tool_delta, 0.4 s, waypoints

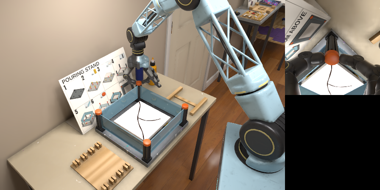R -21 765 1068, 2 100 -7, 100 -2 3, 27, tips 0 -27 158, 30 105 171, 0 23 160, -30 109 170. Base. Camera 897, 0 62 78, 100 0 0

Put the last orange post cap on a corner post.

R501500505500500500485t500502499i500500500m500496499r500505496 B500500500
